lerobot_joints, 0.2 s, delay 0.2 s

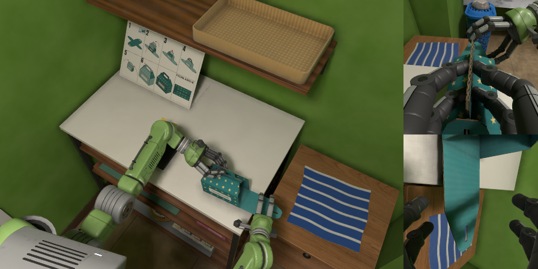R joints 8 -24 44 93 40 -73 -2, 597 -195 62, 80 19 -57, 56 13 82, 99, tips 19 -58 147, 18 57 147, -18 59 147, -18 -58 147. L joints 3 23 48 25 107 -115 44, 629 -7 145, 2 -93 -37, -100 -3 1, 0, tips 19 6 146, 18 -6 146, -18 -6 147, -18 7 146. Torso joints 609. Base. Camera 78 -238 1232, 50 28 -82, 48 -87 -1
{"right_j1.pos": 8.1, "right_j2.pos": -23.8, "right_j3.pos": 44.1, "right_j4.pos": 93.5, "right_j5.pos": 40.2, "right_j6.pos": -73.0, "right_j7.pos": -1.7, "right_grip.pos": 79, "right_thumb_x.pos": 18.6, "right_thumb_y.pos": -57.8, "right_thumb_z.pos": 146.8, "right_index_x.pos": 18.4, "right_index_y.pos": 57.4, "right_index_z.pos": 146.9, "right_middle_x.pos": -18.4, "right_middle_y.pos": 58.8, "right_middle_z.pos": 147.0, "right_ring_x.pos": -18.4, "right_ring_y.pos": -58.0, "right_ring_z.pos": 147.0, "left_j1.pos": 3.1, "left_j2.pos": 22.7, "left_j3.pos": 48.4, "left_j4.pos": 25.4, "left_j5.pos": 107.0, "left_j6.pos": -115.2, "left_j7.pos": 43.9, "left_grip.pos": 0, "left_thumb_x.pos": 18.8, "left_thumb_y.pos": 6.5, "left_thumb_z.pos": 145.6, "left_index_x.pos": 18.4, "left_index_y.pos": -6.0, "left_index_z.pos": 146.5, "left_middle_x.pos": -18.4, "left_middle_y.pos": -5.5, "left_middle_z.pos": 146.8, "left_ring_x.pos": -18.4, "left_ring_y.pos": 7.0, "left_ring_z.pos": 146.3, "t1.pos": 609.5, "forward.pos": 0.0, "left.pos": 0.0, "turn_left.pos": 0.0}

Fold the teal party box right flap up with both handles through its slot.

{"right_j1.pos": 8.1, "right_j2.pos": -17.1, "right_j3.pos": 44.2, "right_j4.pos": 87.3, "right_j5.pos": 41.6, "right_j6.pos": -74.5, "right_j7.pos": -2.2, "right_grip.pos": 79, "right_thumb_x.pos": 18.6, "right_thumb_y.pos": -57.6, "right_thumb_z.pos": 147.0, "right_index_x.pos": 18.4, "right_index_y.pos": 57.7, "right_index_z.pos": 146.9, "right_middle_x.pos": -18.4, "right_middle_y.pos": 59.1, "right_middle_z.pos": 147.0, "right_ring_x.pos": -18.4, "right_ring_y.pos": -58.3, "right_ring_z.pos": 147.0, "left_j1.pos": 2.8, "left_j2.pos": 22.4, "left_j3.pos": 48.7, "left_j4.pos": 25.7, "left_j5.pos": 106.2, "left_j6.pos": -115.0, "left_j7.pos": 44.0, "left_grip.pos": 0, "left_thumb_x.pos": 18.8, "left_thumb_y.pos": -15.3, "left_thumb_z.pos": 132.1, "left_index_x.pos": 18.4, "left_index_y.pos": 27.8, "left_index_z.pos": 123.3, "left_middle_x.pos": -18.4, "left_middle_y.pos": 29.5, "left_middle_z.pos": 122.3, "left_ring_x.pos": -18.4, "left_ring_y.pos": -27.2, "left_ring_z.pos": 123.7, "t1.pos": 609.5, "forward.pos": 0.2, "left.pos": 0.1, "turn_left.pos": 0.0}
